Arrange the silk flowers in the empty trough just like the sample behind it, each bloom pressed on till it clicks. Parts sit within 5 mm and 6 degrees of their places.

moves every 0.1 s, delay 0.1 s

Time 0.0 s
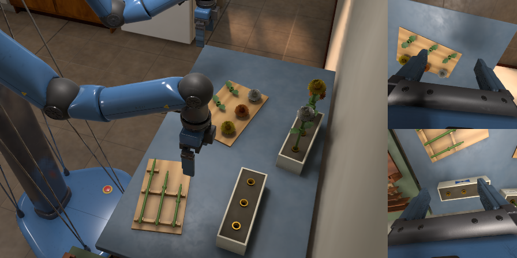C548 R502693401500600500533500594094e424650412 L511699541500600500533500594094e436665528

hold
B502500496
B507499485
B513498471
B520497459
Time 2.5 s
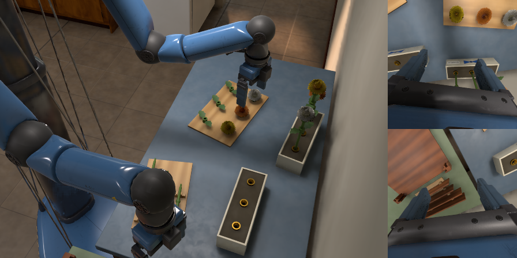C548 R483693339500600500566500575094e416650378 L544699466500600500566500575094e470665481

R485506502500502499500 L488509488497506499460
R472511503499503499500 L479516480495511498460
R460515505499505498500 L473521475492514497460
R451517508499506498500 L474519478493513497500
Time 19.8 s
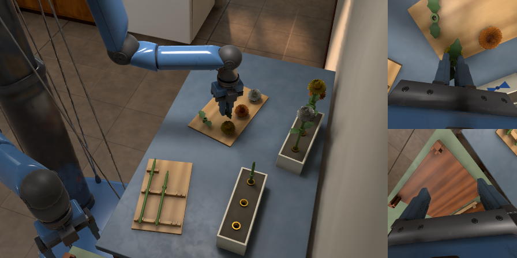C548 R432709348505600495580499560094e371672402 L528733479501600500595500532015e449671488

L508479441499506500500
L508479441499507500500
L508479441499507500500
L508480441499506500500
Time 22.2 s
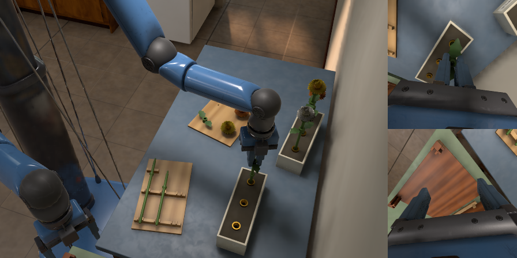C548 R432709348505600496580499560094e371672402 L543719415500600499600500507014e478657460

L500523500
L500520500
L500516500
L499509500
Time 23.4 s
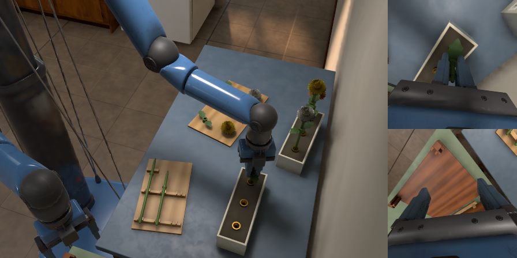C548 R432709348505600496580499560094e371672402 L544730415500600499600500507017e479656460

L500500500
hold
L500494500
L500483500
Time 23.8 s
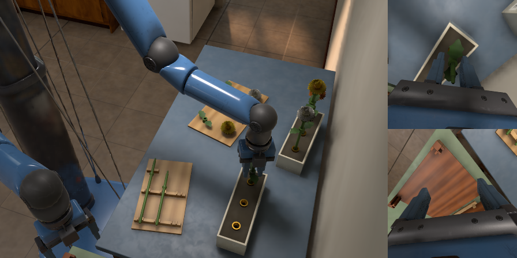C548 R432709348505600496580499560094e371672402 L543730415500600499600500507032e478656460

L500481504
L499488509
L498493519499500500500
L498494531498499500500
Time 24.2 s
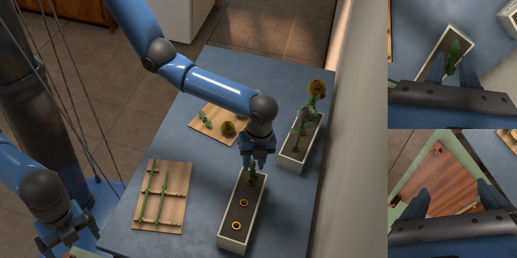C548 R432709348505600496580499560094e371672402 L543724418500600498600500507032e477658462

L499497542496497499500
L499502549493495498500
L499507554490494497500
L499509556489493497500
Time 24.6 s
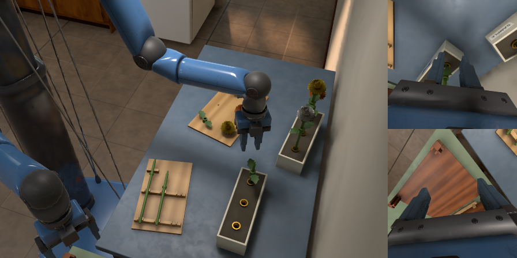C548 R432709348505600496580498560094e371672402 L543724437503599490599499513032e469664473

L499509556488493497540
L499509556488493497540
L499510556489493497540
L499510556489493497534
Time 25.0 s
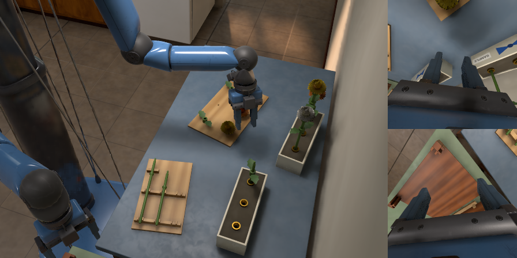C548 R432709348505600496580498560094e371672402 L542728462509596472597498524047e459669486

L500509556489492497500
L500509557489492497500
L500509555489493497500
L500510553489493497500
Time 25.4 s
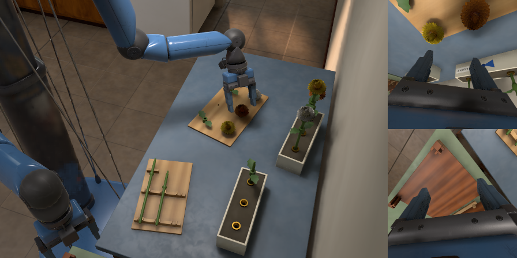C548 R432709348505600496580498560094e371672402 L542732487517589457594499535074e455670493

L501513543491494497500
L502516528494496498500
L502517514497498499500
L501514504
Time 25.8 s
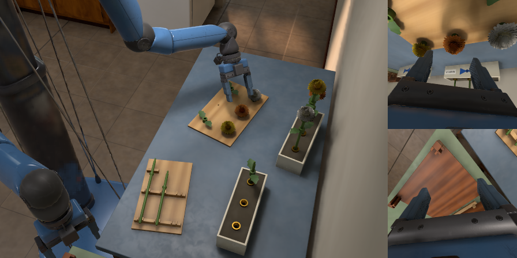C548 R432709348505600496580499560094e371672402 L543738503524582448591500542074e459668500

L500509499
L501503498
hold
hold
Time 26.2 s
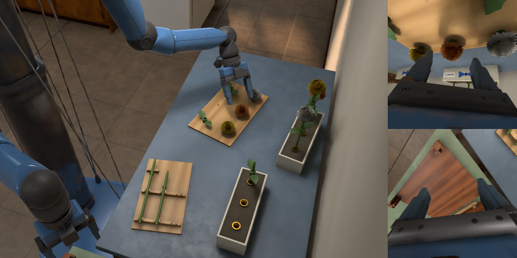C548 R432709348505600496580499560094e371672402 L543741503524582448591500542074e461668501

hold
L501506496
L502512492
L504517489
R500500500 L505519489
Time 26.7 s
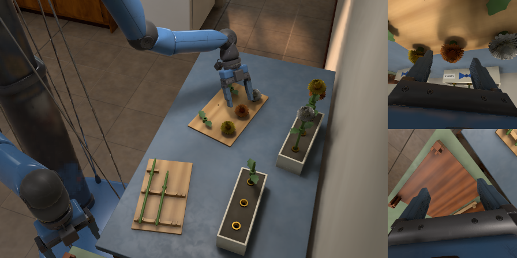C548 R432709348505600496580499560094e371672402 L544744502524582448591500542074e462668501

L504517491
L503512494
L501506497
L500501499
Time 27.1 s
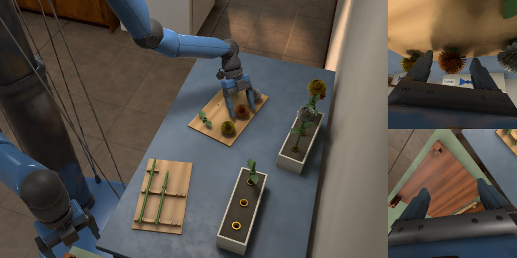C548 R432709348505600496580499560094e371672402 L546752497524582448591500542074e466666501

hold
hold
L500500500500500500474
hold
hold
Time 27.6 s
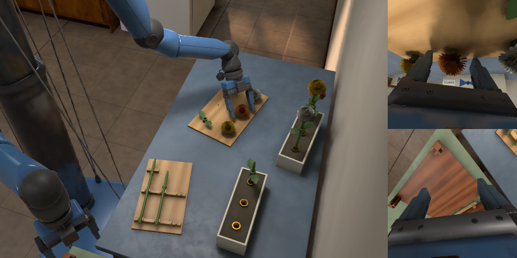C548 R432709348505600496580499560094e371672402 L546752497524582448591500542074e466666501

hold
hold
hold
L500499500
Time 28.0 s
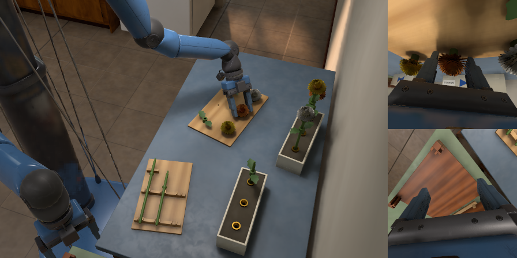C548 R432709348505600496580499560094e371672402 L546752497524582448591500542053e466666501

L500494500500500500493
L499488498
L500480489500501500504
L500474478500503500500
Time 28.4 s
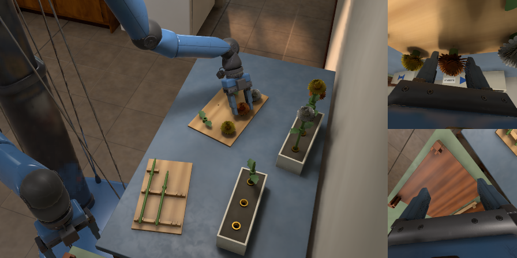C548 R432709348505600496580499560094e371672402 L546748496524582448591500542053e464667501

L500470464499505501500
L499470451499506501500
L499472445499506500500
L499472444499506500500
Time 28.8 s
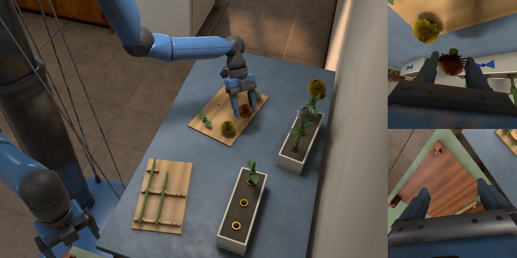C548 R432709348505600495580499560094e371672402 L546734476519582446594501534053e457669493

L499471444499506500500
L499469445499505500500
L498468446499505500500
L499468447499505500500
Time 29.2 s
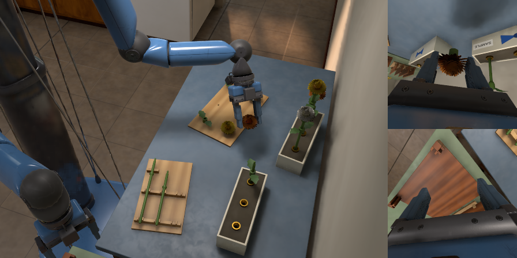C548 R432709348505600495580499560094e371672402 L545722454515582445596501528053e456670489

L499469446499505500500
L499471445499504499500
L499477445500504499500
L499484448500504500500
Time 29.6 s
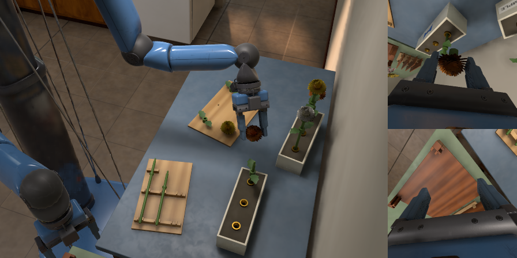C548 R432709348505600495580499560094e371672402 L544709430512582444598500521053e459669484

L499491459
L500496473499501500500
L500498488
hold
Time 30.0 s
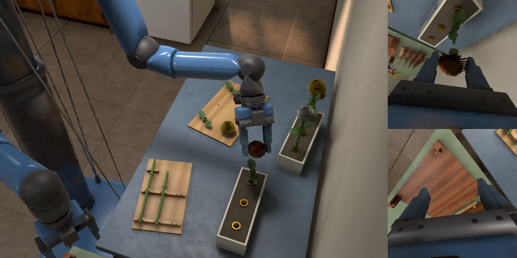C548 R432709348505600496580499560094e371672402 L544706414510582443598500518053e464667478

hold
L500500501
hold
L500504499
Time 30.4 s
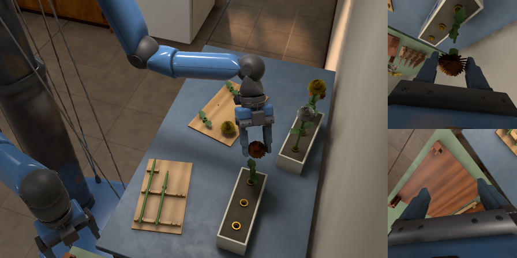C548 R432709348505600496580499560094e371672402 L544706414510581443598500518053e464667477

L499508499
L499509499
L500510500499501500500
L500510501
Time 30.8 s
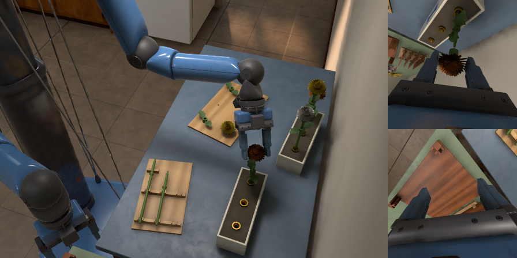C548 R432709348505600496580499560094e371672402 L544709414510581443598500518053e464667477

L500510501
L499510500
L500510500
L500510500
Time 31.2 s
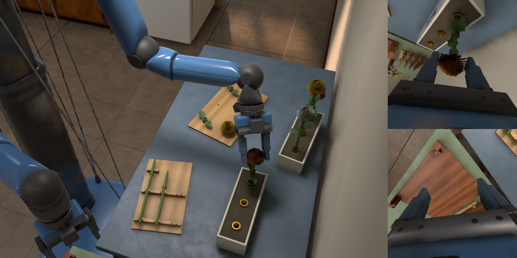C548 R432709348505600496580499560094e371672402 L544714414510581442599500517053e464667478

L499511500
L499513500501499500500
L499514501
L499514501502500501500
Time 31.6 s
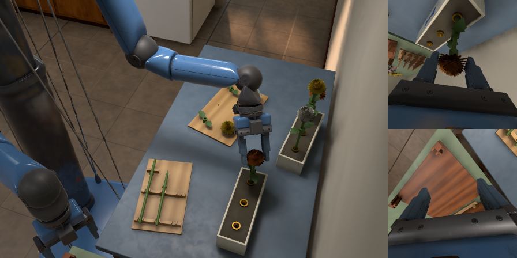C548 R431709349506600495580498560094e371672402 L544714414511580441598499518053e464667478

hold
hold
L499507499
L499502498
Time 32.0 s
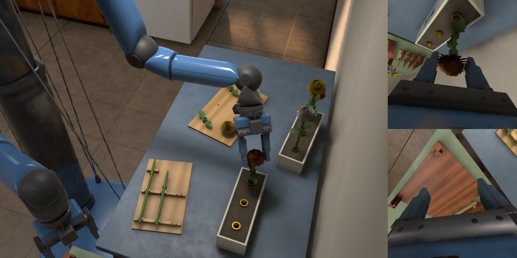C548 R431709349505600495580498560094e371672402 L544715414512580441598499518053e464667478

L500501498
L499501499501500501519
L499501500500500501500
hold
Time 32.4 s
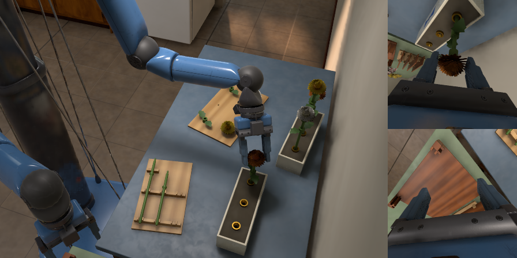C548 R432709348505600496580499560094e371672402 L544714413511581442598499518053e464667477

hold
hold
hold
L500499501
